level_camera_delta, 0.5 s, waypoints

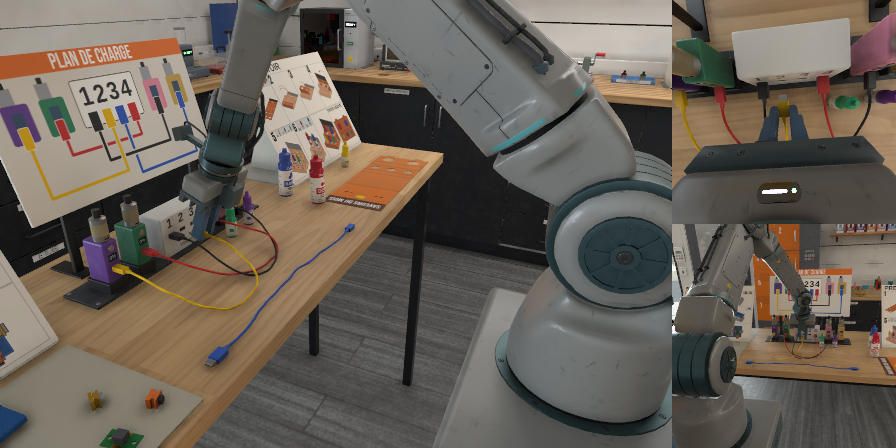R -228 373 771, -34 93 16, 43 0 90, 15. Base. Camera 427, 0 42 91, 100 0 0

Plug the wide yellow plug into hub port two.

R491499506501499501485 B500500500
